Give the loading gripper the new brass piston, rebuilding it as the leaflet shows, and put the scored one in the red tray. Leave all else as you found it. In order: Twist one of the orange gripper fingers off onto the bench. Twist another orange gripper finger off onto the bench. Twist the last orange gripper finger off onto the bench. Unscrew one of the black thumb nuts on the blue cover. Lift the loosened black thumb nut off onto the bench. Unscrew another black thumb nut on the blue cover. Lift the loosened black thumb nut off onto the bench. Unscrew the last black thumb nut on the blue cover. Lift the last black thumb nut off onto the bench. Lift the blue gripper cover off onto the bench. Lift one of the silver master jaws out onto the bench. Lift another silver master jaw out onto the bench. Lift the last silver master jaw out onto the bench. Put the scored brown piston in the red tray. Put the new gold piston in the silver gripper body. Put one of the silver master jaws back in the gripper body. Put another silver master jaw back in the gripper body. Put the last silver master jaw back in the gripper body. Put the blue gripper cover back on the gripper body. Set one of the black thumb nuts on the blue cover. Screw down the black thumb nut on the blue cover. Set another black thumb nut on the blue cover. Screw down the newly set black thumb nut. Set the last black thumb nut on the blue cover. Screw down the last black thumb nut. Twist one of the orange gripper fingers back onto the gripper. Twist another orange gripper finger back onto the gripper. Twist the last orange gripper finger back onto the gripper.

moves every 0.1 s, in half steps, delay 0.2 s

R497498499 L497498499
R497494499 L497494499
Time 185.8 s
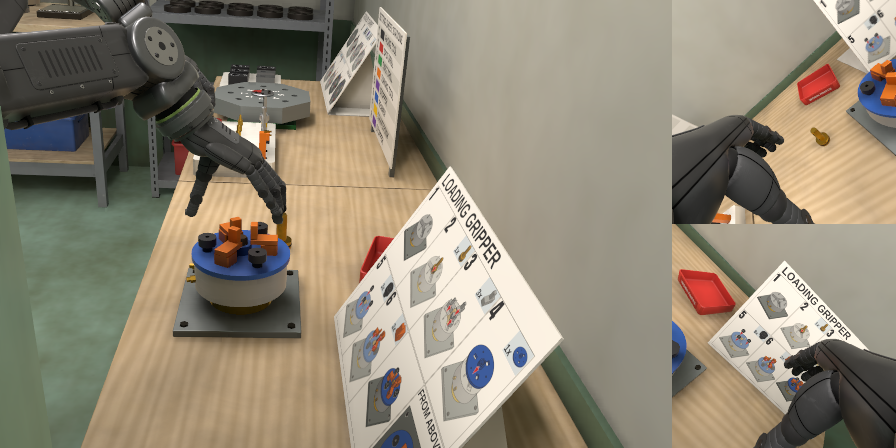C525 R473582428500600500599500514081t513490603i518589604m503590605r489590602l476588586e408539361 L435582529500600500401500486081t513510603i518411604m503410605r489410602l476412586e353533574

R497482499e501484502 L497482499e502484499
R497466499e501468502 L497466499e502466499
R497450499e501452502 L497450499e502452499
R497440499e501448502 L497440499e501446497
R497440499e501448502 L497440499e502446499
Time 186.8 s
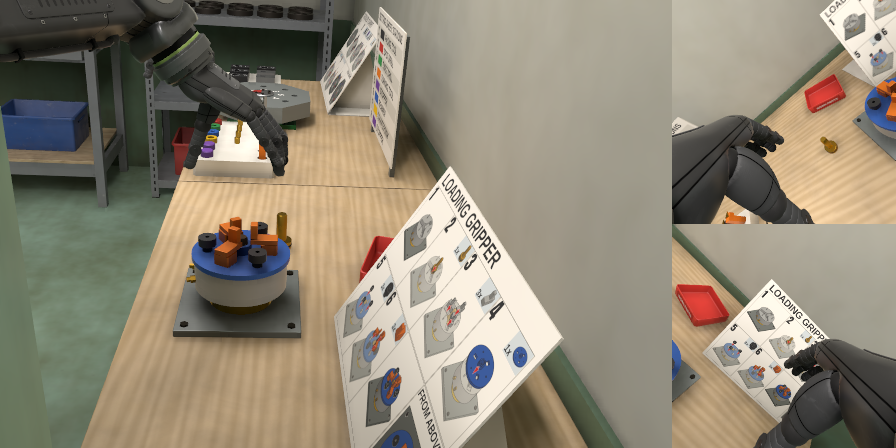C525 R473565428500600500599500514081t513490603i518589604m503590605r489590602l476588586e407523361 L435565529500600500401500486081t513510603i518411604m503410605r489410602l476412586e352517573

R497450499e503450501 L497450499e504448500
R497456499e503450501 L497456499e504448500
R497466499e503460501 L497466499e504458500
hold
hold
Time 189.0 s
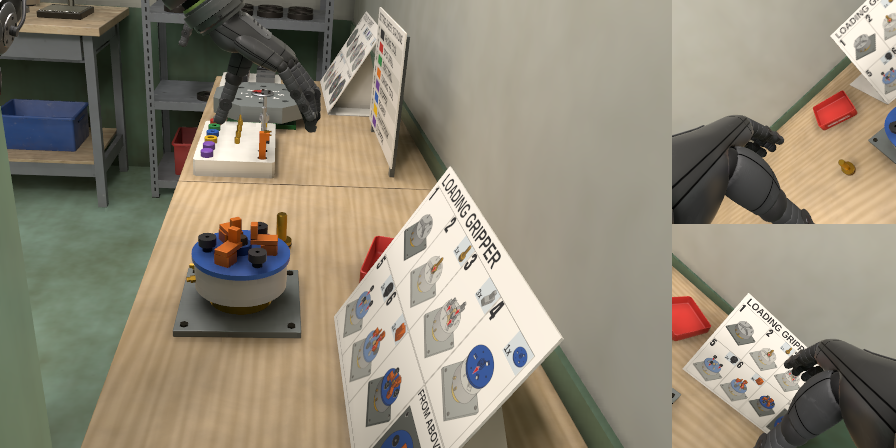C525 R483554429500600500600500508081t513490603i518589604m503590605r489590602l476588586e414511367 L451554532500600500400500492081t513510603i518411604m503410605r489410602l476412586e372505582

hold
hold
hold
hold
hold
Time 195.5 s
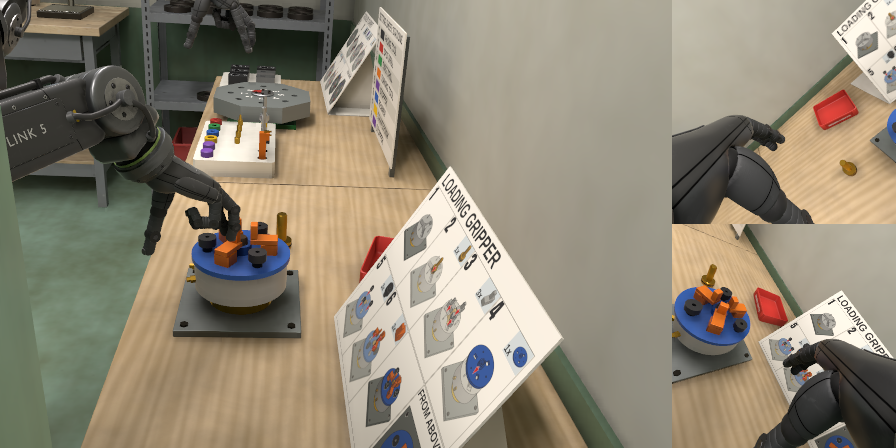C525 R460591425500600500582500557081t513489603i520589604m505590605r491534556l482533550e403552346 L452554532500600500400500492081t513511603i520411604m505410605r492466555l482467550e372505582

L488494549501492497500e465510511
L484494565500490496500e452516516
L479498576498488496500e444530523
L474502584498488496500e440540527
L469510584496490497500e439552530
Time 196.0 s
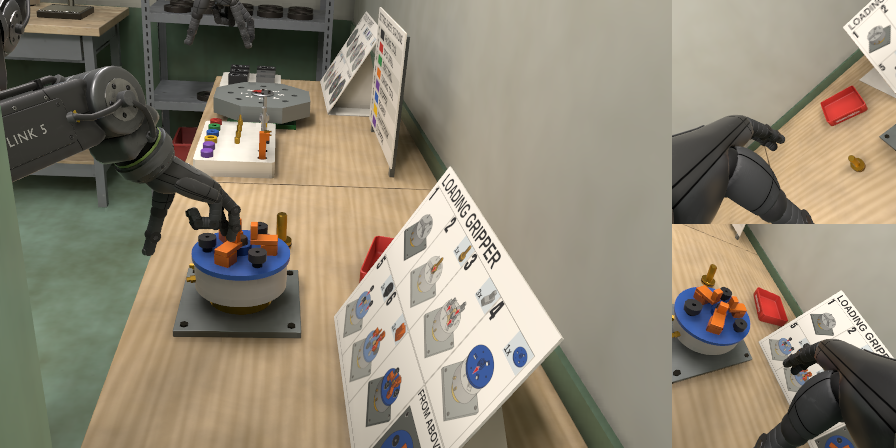C525 R460591425500600500582500557081t513489603i520589604m505590605r491534556l482533550e403552346 L450553541502600500401502487081t513511603i520411604m505410605r492466555l482467550e364509585

L467520578494492497500e441562529
L469532566490496498500e448574530
L474542550488502499500
L481550528489510501500e475586526
L489554506489518501500e497594524
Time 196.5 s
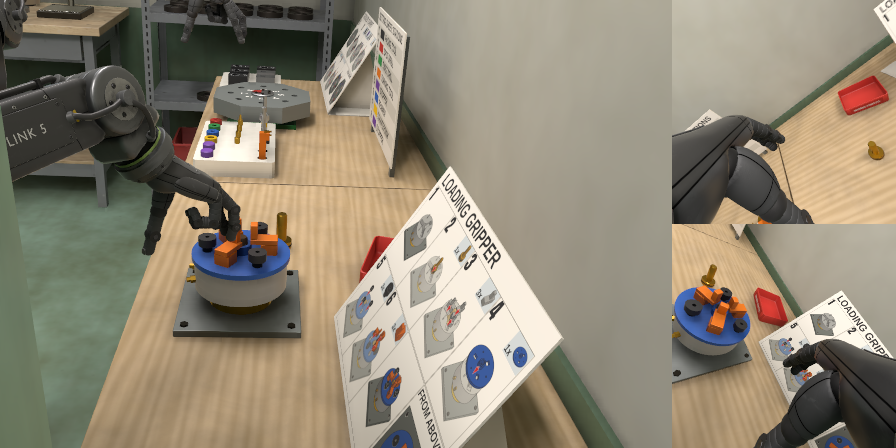C525 R460591425500600500582500557081t513489603i520589604m505590605r491534556l482533550e403552346 L444557558504600494402503481081t513511603i520411604m505410605r492466555l482467550e352524592

L500554482491526500500e516594521
L508552460494532501500e539588518
L515546442498538501500e553574515
L518538432502542499500
L520530426506542499500
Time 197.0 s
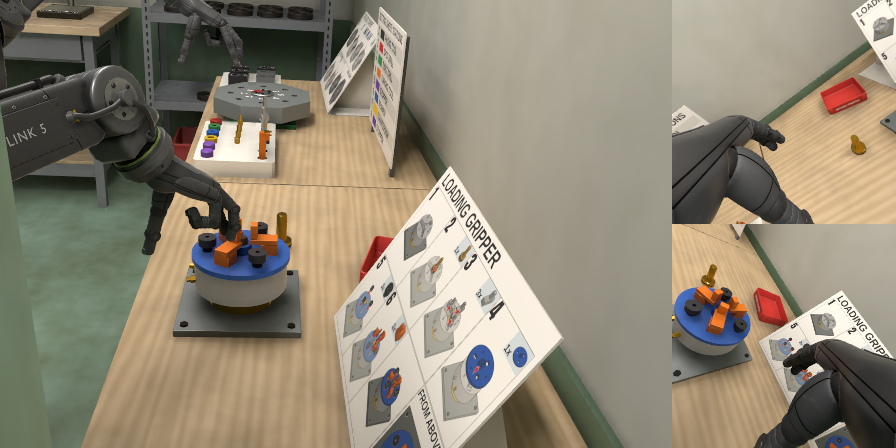C525 R460591425500600500582500557081t513489603i520589604m505590605r491534556l482533550e403552346 L444569556502599486400502498081t513511603i520411604m505410605r492466555l482467550e355543596

L518522427508542498500
L515516434512538498500
L511512440514534497500
R497498499 L508508451514530497500
L505504459512526498500e544494493
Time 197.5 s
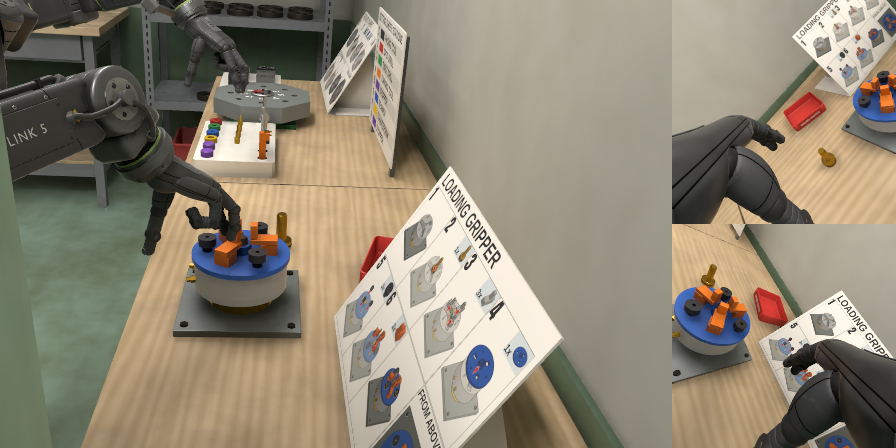C525 R460591425500600500583500557081t513489603i520589604m505590605r491534556l482533550e403552346 L448575541499600491404502528081t513511603i520411604m505410605r492466555l482467550e370554596

L503502471511518499500
L500500482506512499500
Le504474500
Le499478503
Le493456504
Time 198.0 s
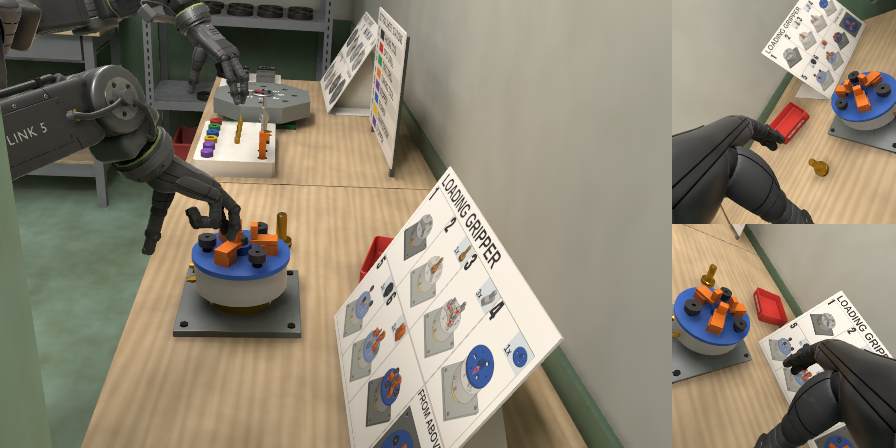C525 R460591425500600500583500557081t513489603i520589604m505590605r491534556l482533550e403551346 L449576534500600500410500543081t513511603i520411604m505410605r492466555l482467550e377553595

Re504502500 Le490460503
hold
L499498498t500498500i500504501m500502500
L508506480500510500500t500493501i500510501m500507500
L521514458502522499500t500488501i500514501m500512500
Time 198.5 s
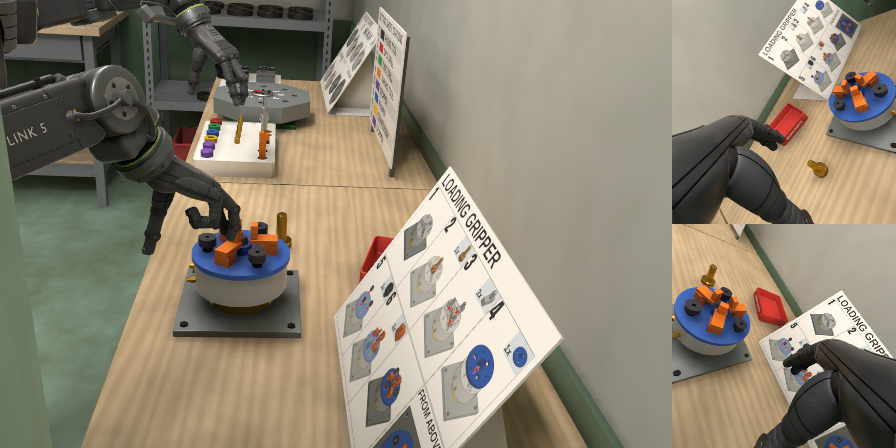C525 R460591425500600500583500556081t513489603i520589604m505590605r491534556l482533550e403552346 L450576534500600500410500543081t513511603i520411604m505411605r492466555l482467550e375548595

L537526429502538499500t500485501i500512500m500512500
L546532408500548500500t500487500i500511500m500512500
L551538394500554500500t500488500i500511500m500512500
L553538391499556498500t500488500i500511500m500512500e608520448
L553538391499556498500t500494500i500505500m500510500e609520436
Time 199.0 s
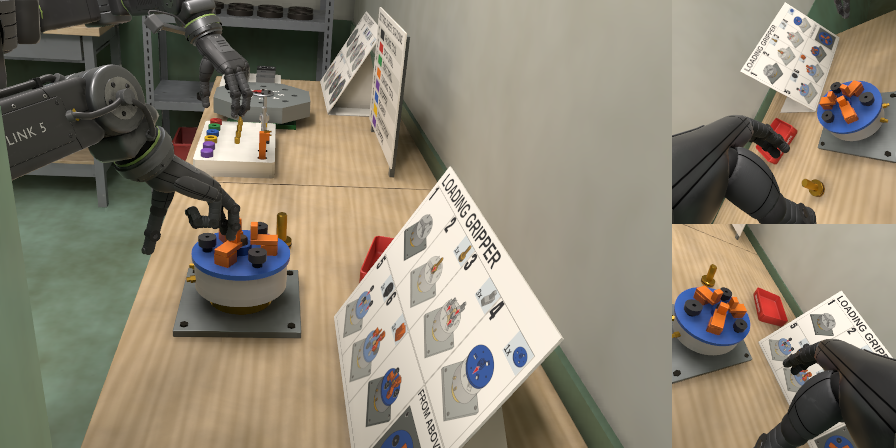C525 R460591425500600500583500556081t513489603i520589604m505590605r491534556l482533550e403552346 L456581522499600500422499562053t513494605i520429605m505426605r492466555l482467550e391550590

L553536391499556498500t500496500i500504500m500505500e608518425
L553538391499556498500t500501500i500501500m500501500
L553538391499556498500t500492499i500506499m500503499r500500499l500500499
L553538391499556498500t499500500i500501500m500501500r500499500
L552536393499556498500t500495499i500503499m500503499
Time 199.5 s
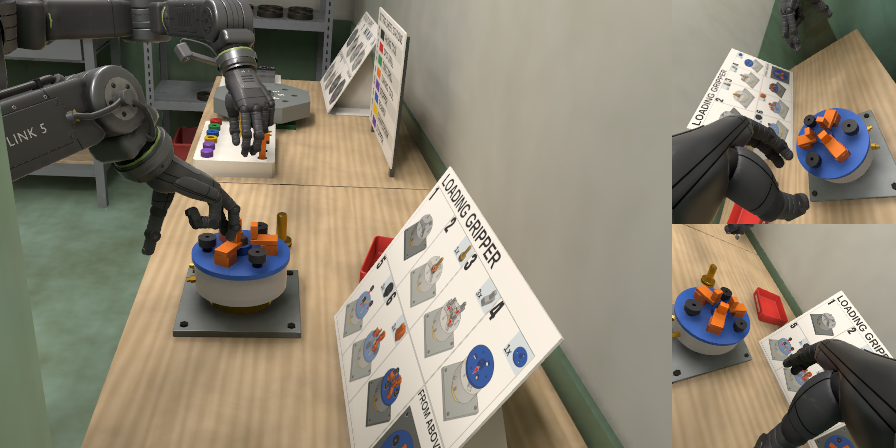C525 R460591425500600500583500556081t513489603i520589604m505590605r491534556l482533550e403552346 L468589498499600501454499589036t513486605i520438606m505437605r492466555l482467550e414555574

L546532406499548498500t500501500i500498500m500500501r500500501
L535526425498538496500l500500501
L521516453498524496500
hold
L500500496
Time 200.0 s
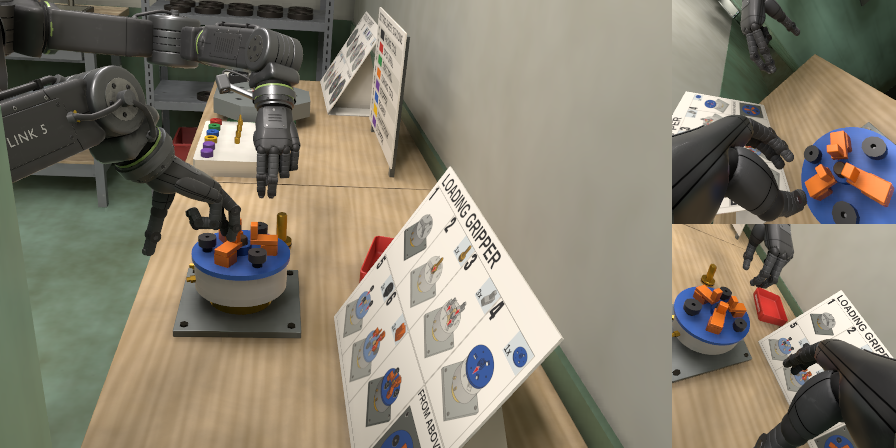C525 R460591424500600500583500557081t513489603i520589604m505590605r491534556l482533550e403552346 L479596478500600501489499599031t513482604i520439605m505439606r492466556l482467550e428560554

hold
hold
hold
hold
L496498502
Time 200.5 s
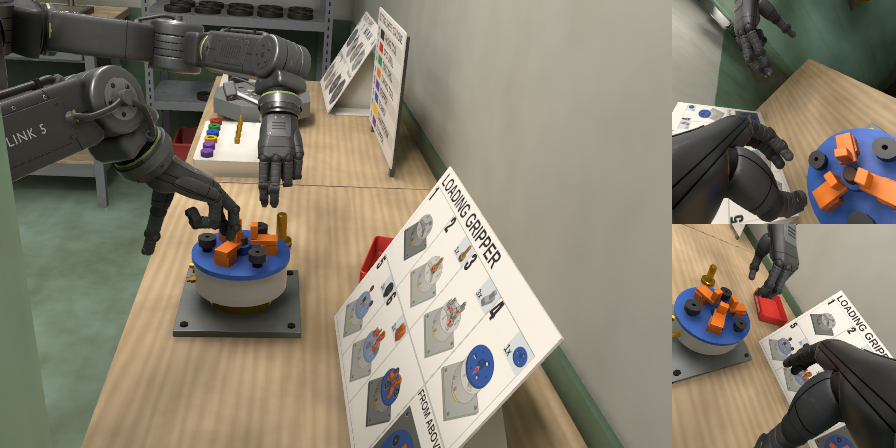C525 R460591425500600500583500557081t513489603i520589604m505590605r491534556l482533550e403552346 L479597476501600500492500600031t512483604i520439605m505438606r492466556l482467550e428560553

hold
hold
L497498504
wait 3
L497524504
L497548506501500502500e497516499
L497568508
L497572506
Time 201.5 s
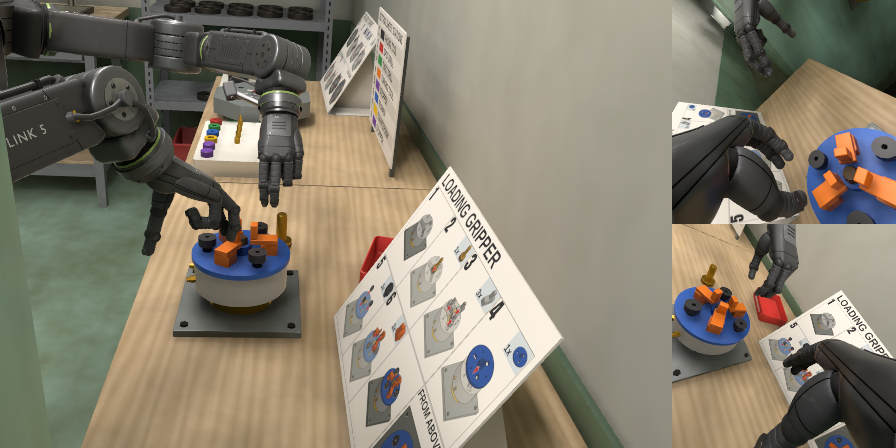C525 R460591424500600500582500557081t513489603i520589604m505590605r491534556l482533550e403552346 L479599477501600500492500600031t512483604i520439605m505438606r492466556l482467550e428562553

L497572504
L496566502t500498500i500502500m500504499
L496554502t500496500i500504500m500506499
L496538502
L498522501t500496500i500504500m500505500
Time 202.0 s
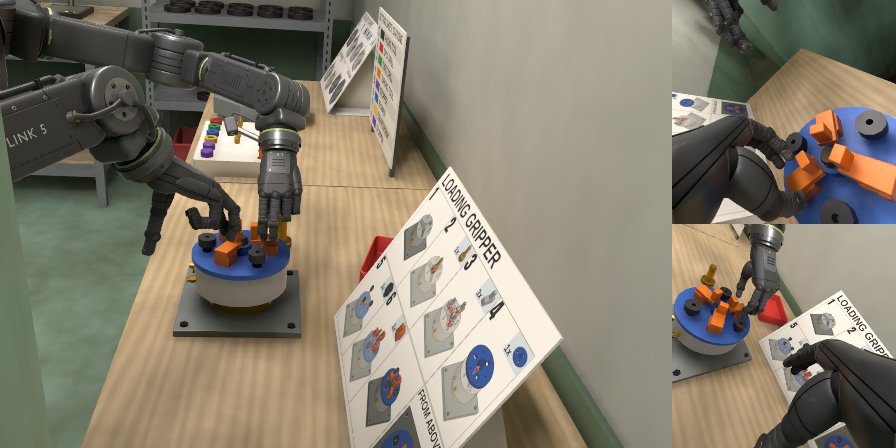C525 R460591425500600500582500557081t513489603i520589604m505590605r491534556l482533550e403552346 L479614477500600501492499600029t513482604i520440605m505440605r492466556l482467550e427568552

Lt500497500i500504500m500499500
Lt500501500i500499500m500501500
L497500504t501486496i499505498m500507497r500500498l500500499
Lt503472489i498513496m499515494l500500498
Lt505463482i498519493m499519491r500500497l501500498
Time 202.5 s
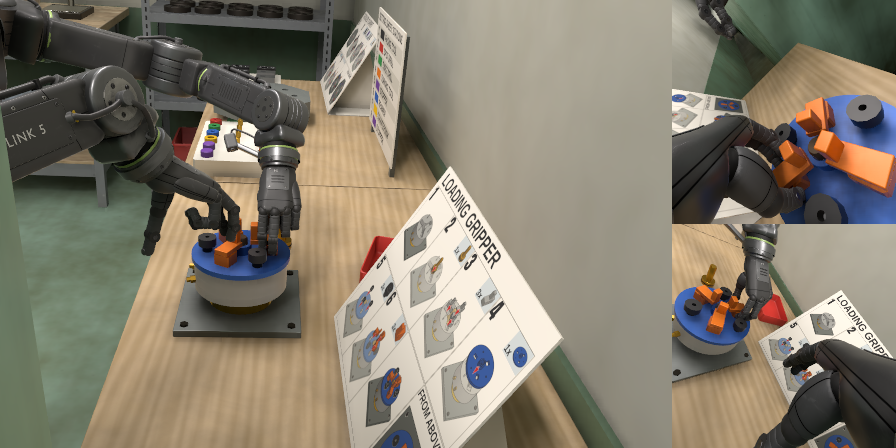C525 R460591424500600500583500557081t513489603i520589604m505590605r491534556l482533550e403552346 L479618477500600501492499600024t513480604i520442605m505443605r492466556l482467550e427570552

Lt504465483l501500498
Li498519493m499520491r500500498l501500498
L496494502r500500498
L496488502r500500498l500500498
L496484502r500500498l500500498
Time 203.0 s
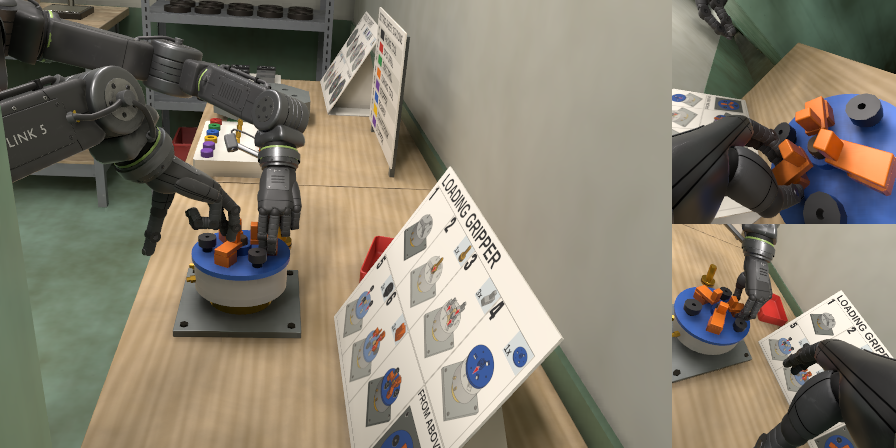C525 R460591424500600500582500557081t513489603i520589604m505590605r491534556l482533550e403552346 L479618477500600501492499600020t513476604i520444605m508444605r492466552l483467547e426570552

L496480502
L497478504t505464482r500500498l500500498
L497484504
hold
L498494501r500499498l500499499
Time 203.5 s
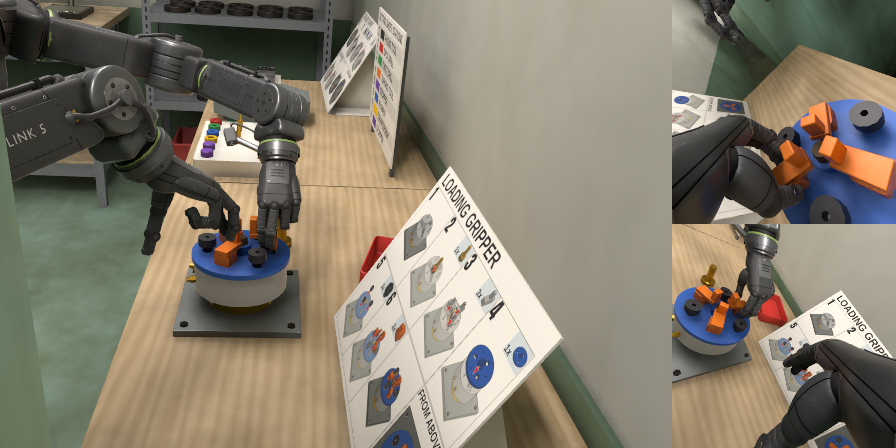C525 R460591424500600500583500557081t513489603i520589604m505590605r491534556l482533550e403552346 L479615478500600501492499600020t513477604i520445605m508444605r492467549l482467544e427569552

hold
hold
hold
R499504523500516500500t500502501i500494501m500497500 L498478501t505467484i498516495m496518491r499499499l500499499
R503512548500532500500t500508501i500489501m500492500 L497456504498496501500t505471488i499513496m496516493
R505520574500550500500t500511501i500486501m500488500 L492428515500488500500t504474490i499512497m497515494e497460524
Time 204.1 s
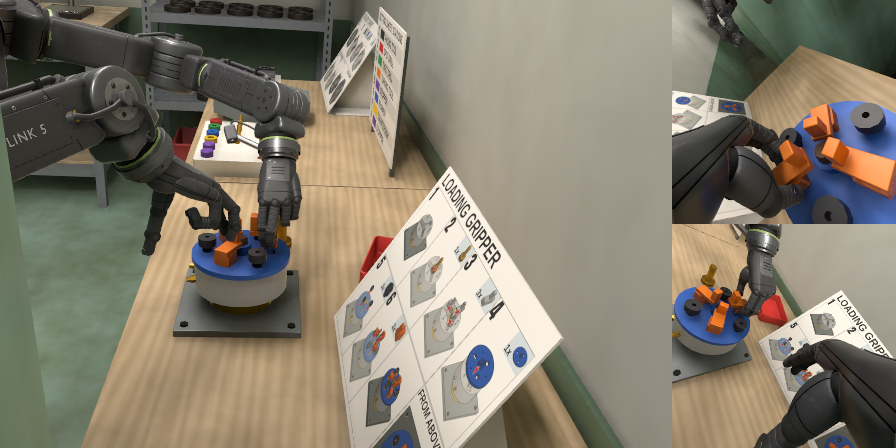C525 R460591425500600500582500557081t513489603i520589604m505590605r491534556l482533550e403552346 L479615478500600501492499600020t513477604i520445605m508444605r492466548l482466543e427568552

R506522589500558500500t500512501i500488500m500488500e607506579 L484414533500480500500t503476491i499511496m499513494r500499500e488452542
R505522599502564499500t500512500i500489500m500488500e617470601 L470422563500474500500t502478492i498511497m499511495e466456572
R504522602502566499500t500512500i500489500m500488500e617410624 L457442590500470500500t501479493i499510497e445470590
R505522599499566498500t500511500i500490500m500488500e606366650 L448472611500468500500t501480493i499509497m499510496e424482601
R506522594497566499500t500510500i500495500m500495500e587354674 L445494619500466500500e413490600
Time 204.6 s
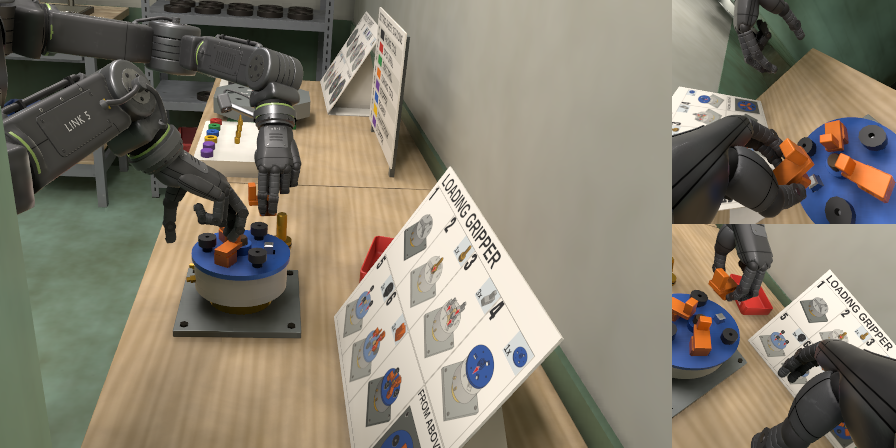C525 R462596441499600501598501521054t513505605i520570605m505573605r491534556l482533550e426549364 L477600484500600501480499598020t515477604i520444605m505445605r492464547l482465543e422560563

R508522588497568499500t500504500i500497500m500495500e563374688 L445520619498464501500t500481494i499509498m500509497
R509520586499566498500t500503500m500497500e540404689 L449544610501462502500
R508518575499558498500i500497500m500498500e522438662 L455574591501460502500
R504514559501544497500t500508499i500495499m500496499r500500498l500500499e510464626 L463594571501462502500
R500508534501526497500t500502500i500499500m500499500r500500499l501500500e503484575 L473612548501464502500
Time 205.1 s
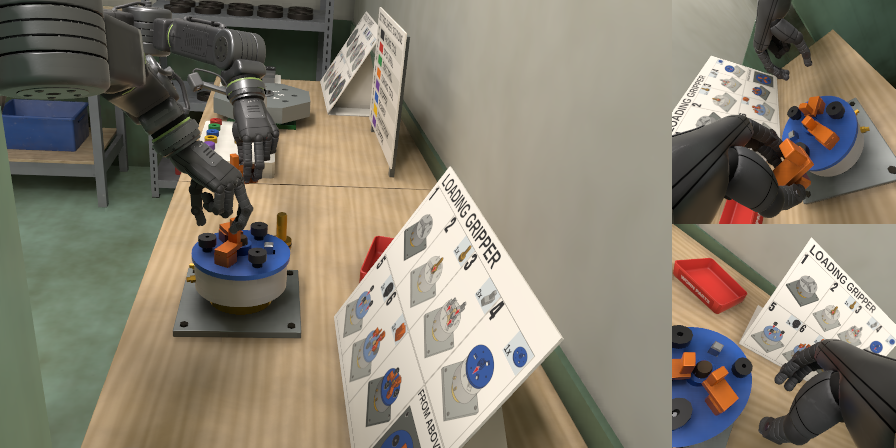C525 R464601461499600500596501472035t513515605i520562606m505563605r491534556l482533550e439524402 L466602509501600500454500589021t514478604i520444605m505444605r492464547l482465543e402559583

R498502514i500502500 L484620529503466501500
R498500501500504500500i500503500r500500501 L491624514502470499500t501482494i499508497
L495620503502474499500
Rt500499500 L496602500502482499500
L497580499502488499500i499508498
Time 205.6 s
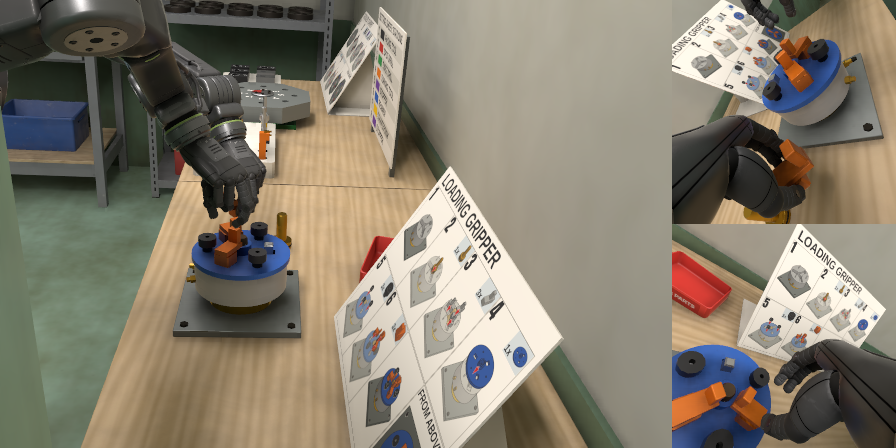C525 R464603467500600500590500457031t513518605i520561605m505562605r492533555l482533550e440522411 L462627518499600501433499574021t513478604i520444605m505444605r492464547l482465543e395568585

L497552499
L496534497t500486496i499506498m500507497
L498516496499500498500t500495499i500502499m500503499
L498504496t500501500i500499500m500499500
Lt500501500i500499500m500499500
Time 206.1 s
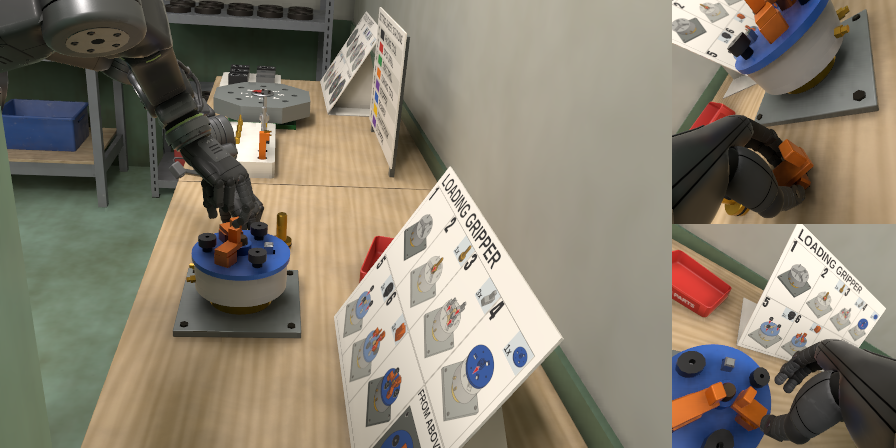C525 R464603468500600500590500457032t513517605i520562605m505562605r492533556l483533550e440522411 L462641518499600501428499569021t513478604i520444605m505444605r492464547l482465543e395573584

Lt500502500i500498500m500498500
Lt500502500i500498500m500498500
Lt500503500i500496500m500496500
Lt500503500i500498500r500500501l500500501
Lr500500503l500501503
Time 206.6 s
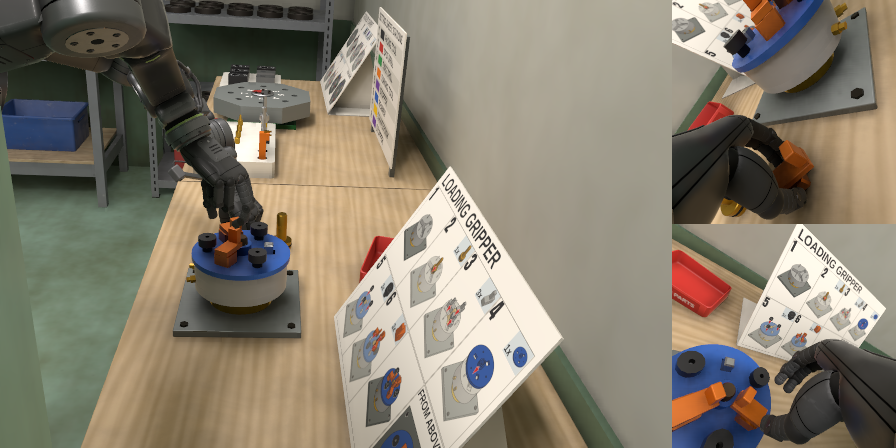C525 R464603468500600500590500457032t513517605i520562605m505562605r492533556l483533550e440522411 L462642518500600501428499569027t513481604i520441605m505441605r492464547l482465543e395573583

Lr500501503
Li500499500r500502505l501502504
Lr500501504l500500503
R498500496 L498498496r500500503
R500500496 L499498494r500500502l500500501
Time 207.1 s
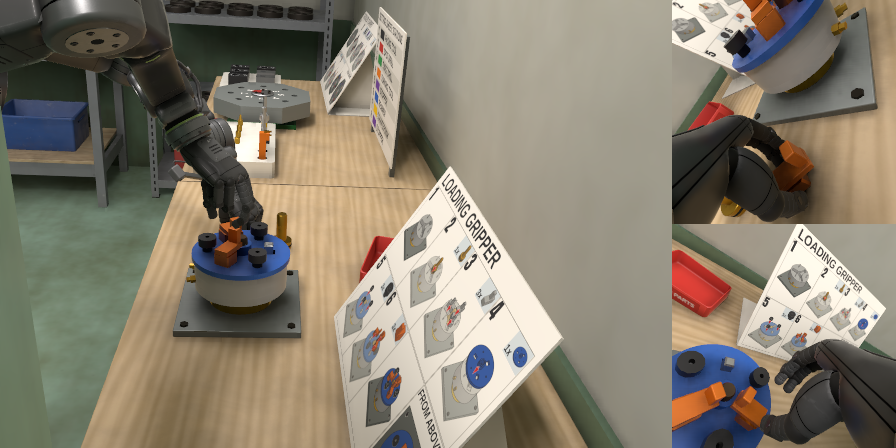C525 R464603468500600500590500457032t513517605i520562605m505562605r492533556l483533550e440522411 L462642518500600501428499569032t513483604i520439605m506438606r492465551l482466546e395573583

Lr500500502l500500501
hold
Lr500500501l500500501
hold
R496498497 Ll501501501
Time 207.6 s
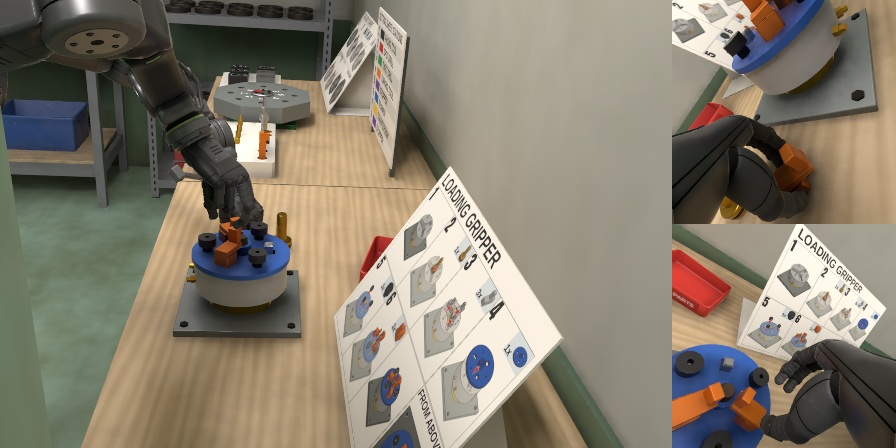C525 R465603467500600500590500457032t513517605i520562605m505562605r492533556l483533550e440522411 L462642517500600501428499569032t513483604i520438605m506438606r492466555l482466549e396573583

R496512497e499498507 L497492499l501501501
R496536497e500500522 L497478499
R496558497500498500500e505514531 L497458499
R496568497 L498440496
R496564497t500506500i500496500m500495500 L498434496
R498550496 L498440496
R498532496i500496500m500495500 L498456496
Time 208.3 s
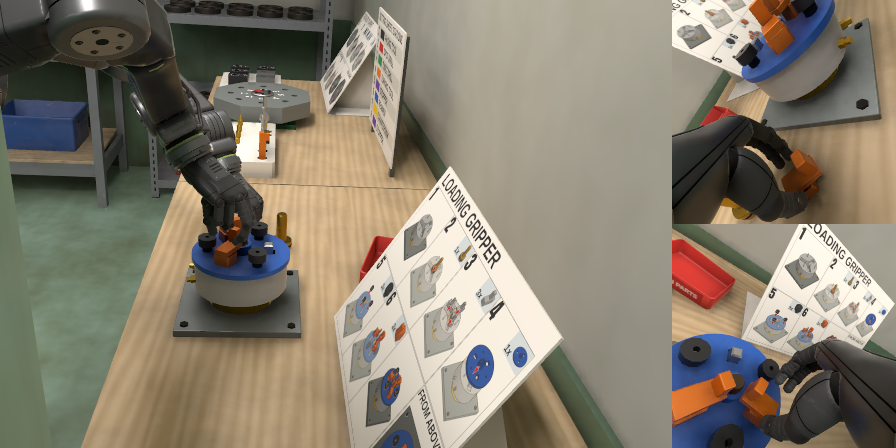C525 R464611467500600500591500457032t513517605i520562605m505562605r492533556l483533550e440524415 L462636518500600501428500569032t513483604i520438605m505438606r492466555l482467550e395571584

Rt500505500i500496500 L498474496
R497504499t500500499m500500499
Rt500507498m500496499
Rt502522492i499491497m500489496r500500498l500500498
Rt504535484i498484494m499482492
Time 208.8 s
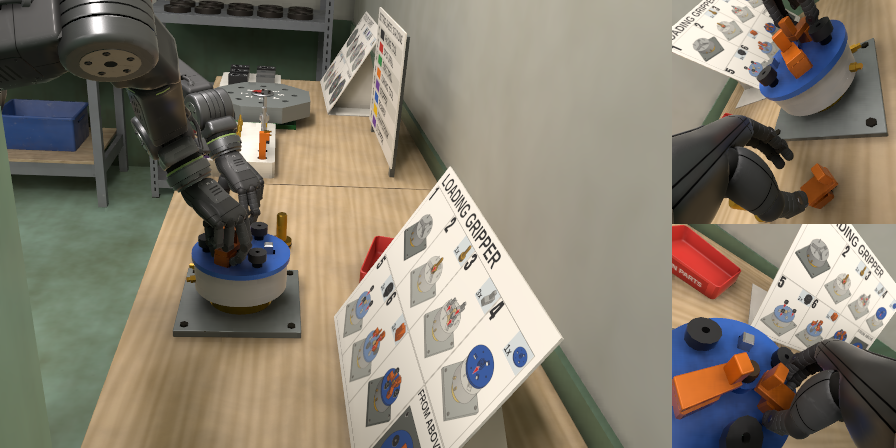C525 R464618467500600500591500458024t513521605i520557605m505558605r492533556l483533550e442528417 L462628517500600501428499569032t513483604i520438605m505438606r492466555l482467550e395568586

Rt505538481i498481493m499481491r500500497
Rm499481491l501500498
R499496498r500500498
R499492498r500500498l501500498
R499486498r500500498l500500498
R499482498 L497498499
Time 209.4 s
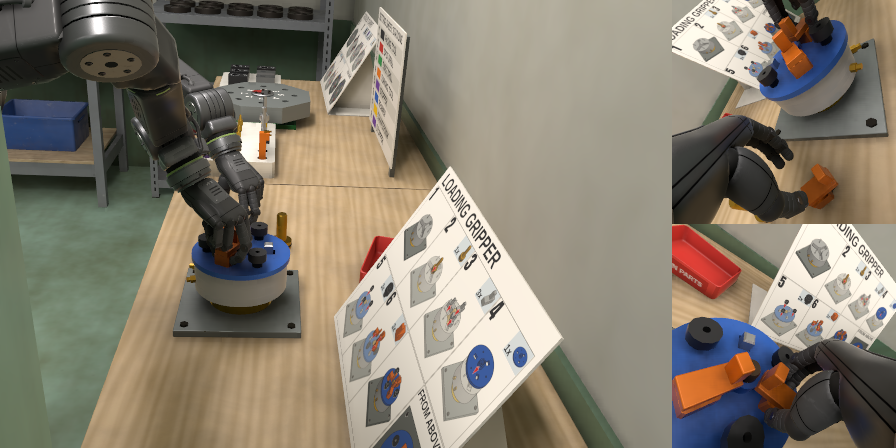C525 R464618467500600500591500458020t513524604i521556605m507556605r492533552l483533547e442528417 L462628517500600501428499569032t513483604i520438605m505438606r492466555l482467550e395568586

R499480498r500500498l500500498
R496484497
R496488497
Rt506537481r500501498l500501499
hold
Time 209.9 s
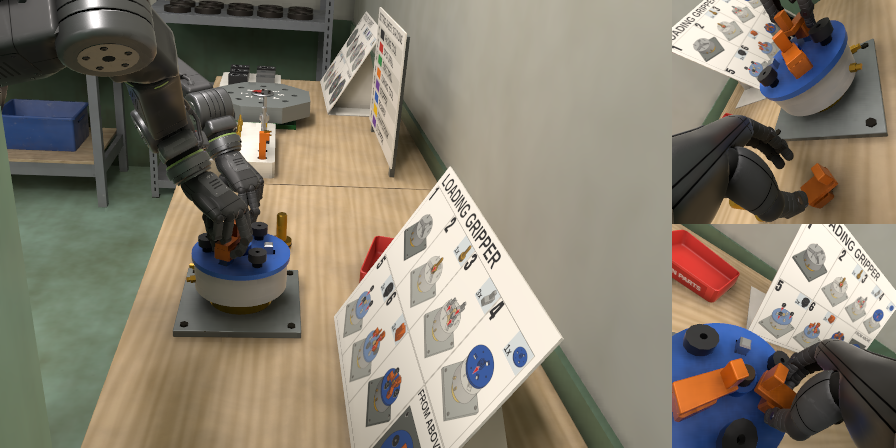C525 R464615467500600500591500458020t512524604i521556605m507556605r492533549l482533544e441526416 L462627517500600501428499569032t513483604i520438605m505438606r492466555l482467550e394568586

hold
R498478496500498500500t506534483i497484494m497482492r500501499l500501499 L498478488500474500500
R500462491500492500500t505530487i497486495m498485494e490472485 L499458476500450500500
R506472461500478500500t505527489i497488496m498486494e487470450 L499446455500430500500
R513500425500464500500t503525490m500488495r499501499e488484416 L500446439501424497500
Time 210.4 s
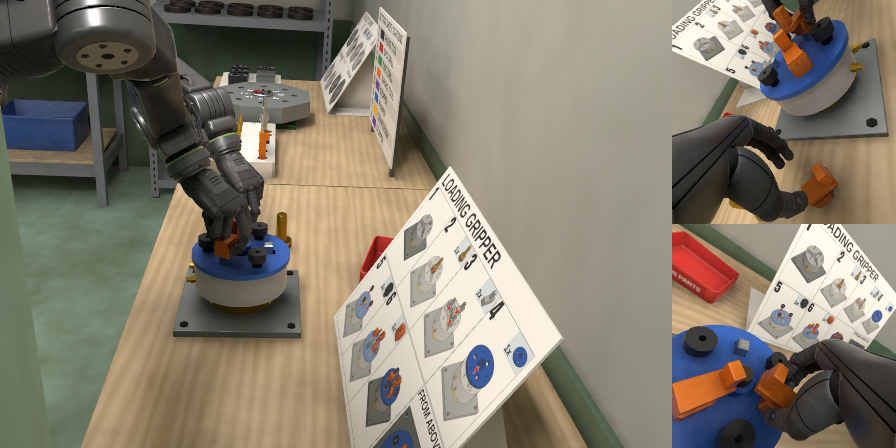C525 R464613467500600500591500458020t513524604i521556605m505556605r492534548l482534543e441524414 L462626517499600501423499564032t513483604i520438605m505438606r492466555l482467550e395568585

R519530395500456500500t502523492i499489497m499489496l500501500 L503448428501420497500e573520446
R523546384503452501500t501522492m500490496r500501500e485540359 L505450423499420498500e594496430
R521558394501454502500t501521493i499489497r500501500e480568355 L503454424500426500500e612430425
R517562408500456500500t501520493i499490497m500491497e473588363 L499458430500432500500e621356412
R511574426500456500500e468598383 L500458439503434501500e615302388
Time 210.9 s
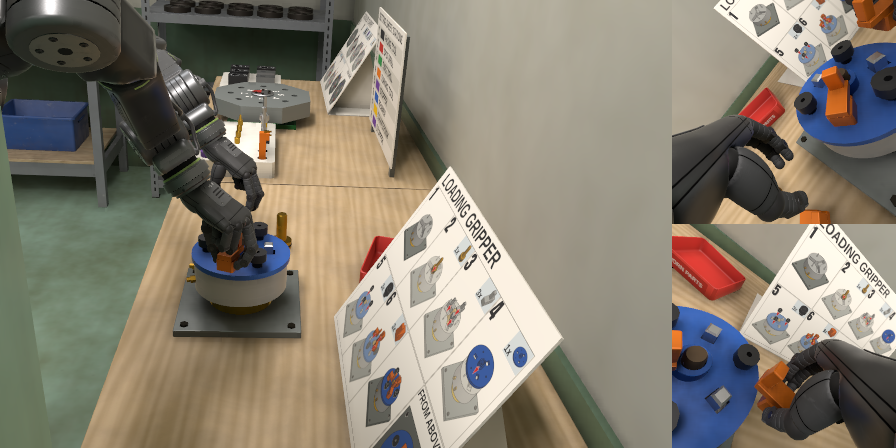C525 R468616450499600500599501485021t514523604i520557605m505556605r491535547l482535543e437527390 L462615504499600500401499512032t513483604i520438605m505438606r492466555l482467550e410568575

R506592443502454499500t500520494e466610405 L502456443503428501500e596286355
R503600462502458499500t500519494e471610432 L502452444504424500500e567310336
R501590477501470497500e479598459 L502454444504428500500e539346337
R500570491501484497500e487578480 L501462454502442499500e517396369
R498546501e492556493 L499476473502466499500e505442418
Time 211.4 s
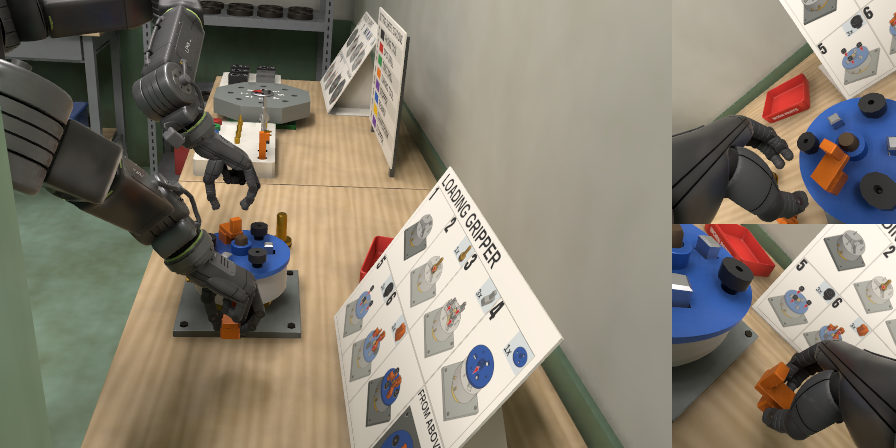C525 R471634437499600500598501518021t513523604i520557605m505556605r491536547l481536543e431549371 L463606489500600499408500461032t513483604i520438605m505438606r492466555l482467550e429529546

R498528505t501511497i499495499m500495498e496534497
R498512505500500500500t500501500i500499500m500499500e497520499 L496496502501496502500
Rt500499500i500501500m500501500e501506502
Rt500499500i500502500m500502500
R498500501t500498500i500502500m500502500
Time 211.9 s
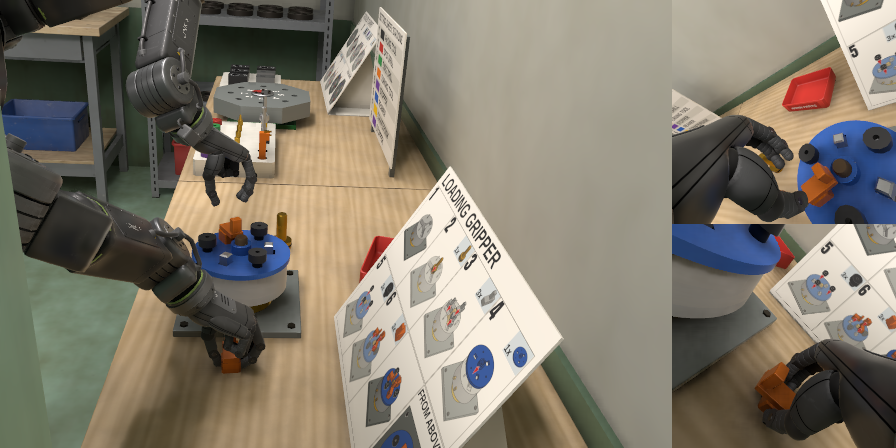C525 R471642436499600500597501523023t513522605i519557605m505557605r491536547l481536543e430556370 L463603485500600500418500443032t513483604i520438605m505438606r492466555l482467550e430521536

Rt500498500i500503500m500503500 L498500501
Rt500496500i500503500m500503500
Ri500501500r500500501l500500501
Rr500499504l500498502
Ri501500500r500499503l501498505
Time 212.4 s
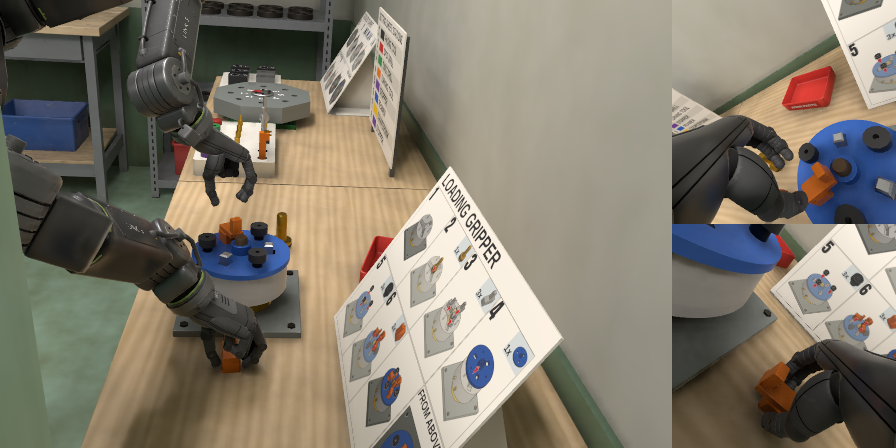C525 R471642436499600501597501522029t513519605i520561605m505560605r491536547l481536543e430556370 L463603485500600501418500443032t513483604i520438605m505438606r492466555l482467550e430522536

Ri500501500r500498505l500499503
Rr500500503l501498503
R497498504r500501503l501499502 L497500504
Rr500500502l501499502
hold
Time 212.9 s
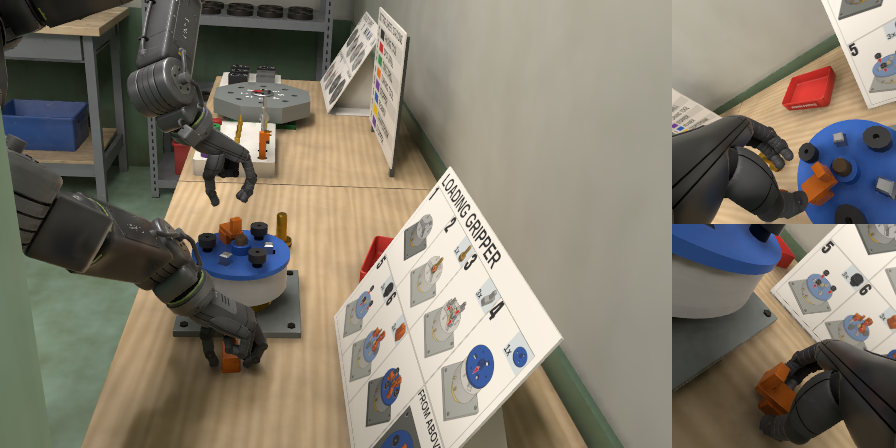C525 R471642436499600501597501522032t513517605i520562605m505561605r492534553l482533548e430556370 L463603485500600501418500443032t513483604i520438605m505438606r492466555l482467550e430522536

Rl500500501
Rr500500501l500500501
Rr500500501
R498496501 L498502501
R498486501 L498522501e503496485
R498470501 L499546503e508504476
R498450501 L497562504e513518473
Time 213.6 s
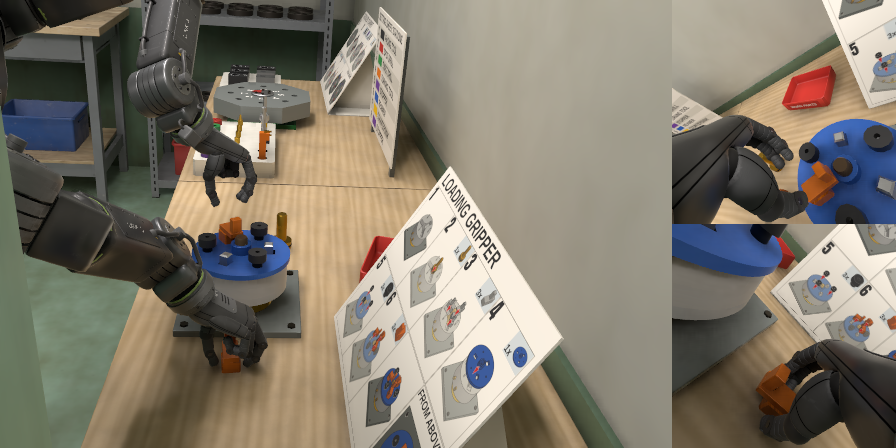C525 R471642436499600501597501522032t513517605i520562605m505561605r492534555l482532550e430556370 L463603485500600501418500443032t513483604i520438605m505438606r492466555l482467550e430522536

R496436502 L496566502t500498500i500501500m500503499e517534480
R497436504 L496558502t500495500i500504500m500506499e515536485
R498444501 L498544501m500505500
R498464501 Lt499496500i500504500m500504500
L498510501t499496500i500504500m500499500
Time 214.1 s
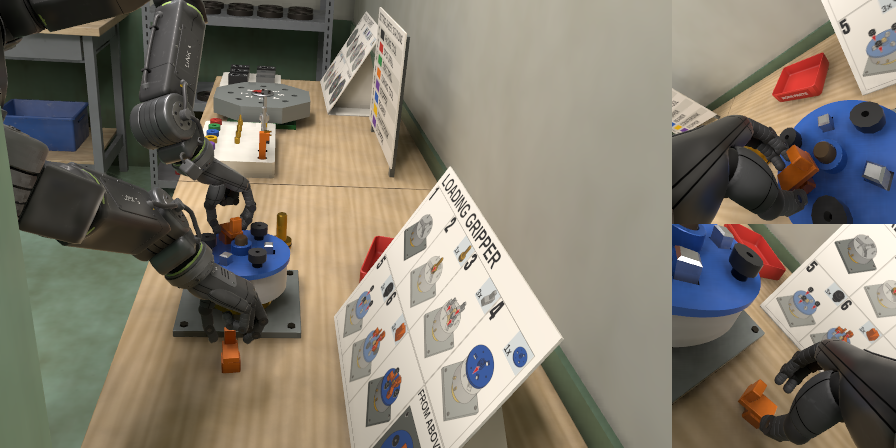C525 R471631436499600501597501522032t513517605i520562605m505561605r492534555l482532550e429550368 L463616485499600501418500443027t513481604i520440605m505442605r492466555l482467550e432526531

Lt500497499i500501500m500503499
Lt502482494i499508498m499510496r500500499l500500499
Lt504469486i498515495m499517493r500500497l500500498
Lt505464482i498518493m499519491l501500498
Li498519493m499519491l501500498
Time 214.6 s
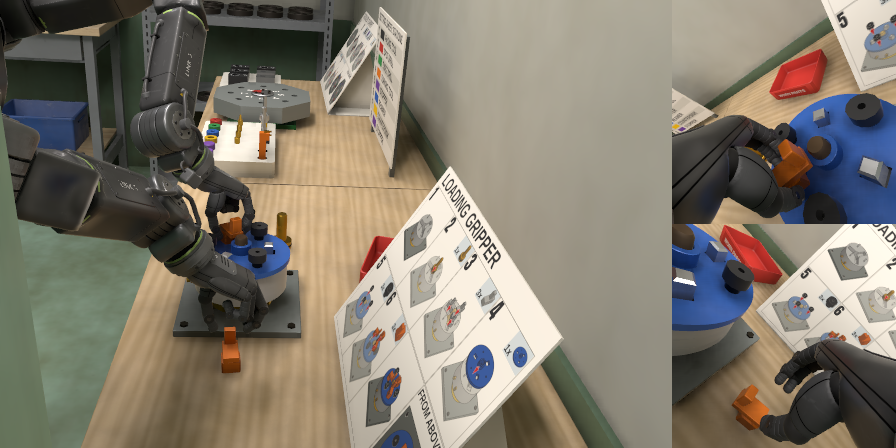C525 R471628436499600501597501522032t513517605i520562605m505561605r492534555l482532550e428547367 L463618485500600501418500443021t513477604i520443605m505443605r492466555l482467549e433528530

Lm499520491r500500498l501500498
L498494501r500500498l500500498
L498490501t505465482r500500498l500500498
L498484501
L498482501m498519491r500500498l500500498
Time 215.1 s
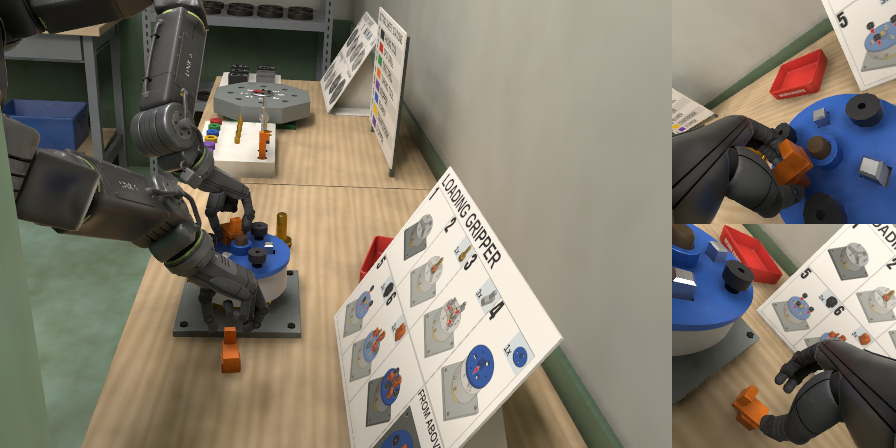C525 R471628436499600501597501522032t513517605i520562605m505561605r492534555l482532550e428547367 L463618485499600501418500443020t513477604i522444605m506444605r492466551l482467546e433528530

L496480502
L496486502
L498490501t505464482r500499498l500499499
hold
hold
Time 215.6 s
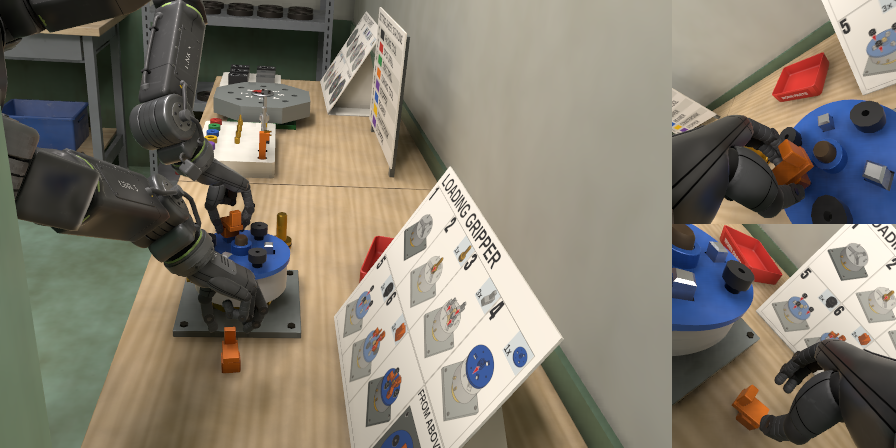C525 R471628436499600501597501522032t513517605i520562605m505561605r492534555l482532550e428547367 L463615485500600500418500443020t513477604i522445605m507444605r492466549l482467544e432526531

hold
L496480502499502498500
R496494502i500501500m500501500 L501462506499504498500t505469486i496515495m498516493r499499499l500499499
R496474505501504502500 L522458525500514500500t504472489i496513496m498514494
R495448512500508504500 L547470547500522500500t504475490i497512496e480480553
R491426530497512508500 L570488569500530500500t502477491i498512496m498512495r500499500e480492565
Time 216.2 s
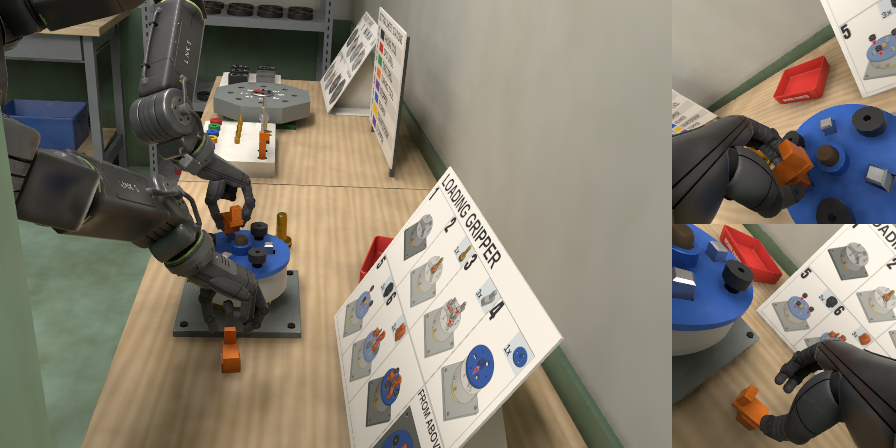C525 R471628436499600501597501522033t513517605i520562605m505562605r492534555l482532550e428547367 L463611485500600500417500445020t514477604i521444605m507444605r492465547l482466543e431523534

R480418553497516511500 L584500582500532500500t502479493i499511497m498511496e482516577
R471430578498518513500 L591510588500534500500t501480493e483550592
R464450596498518513500 L592516589500534500500i499510497m500510496e483578597
R459470607498516513500 L589532589502536499500t500480493e482584586
R457478611498516510500e549474614 L584546582501538497500t500481494m500509497e485580562
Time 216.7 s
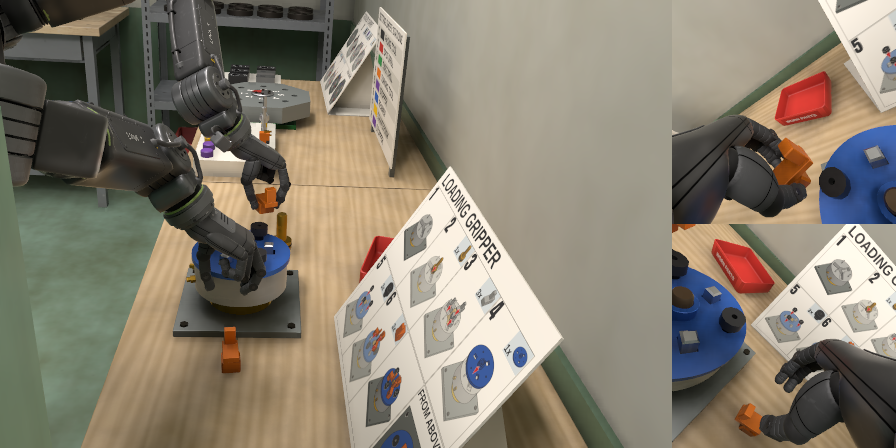C525 R467613445493600500599507512033t513517605i520563605m505562605r492534555l482532550e433538376 L480610500499600501407499464020t515477604i520444605m504445605r491464547l482465543e427528551

R456484609498514510500e540464624 L571572571501540497500e490584541
R457486604500514509500e527452628 L557590556501542497500
R464488587500512509500e516460607 L537606540501540497500
R472490567501510506500e506468585 L521610523501536497500
R484494538e502482551 L509596509501526497500
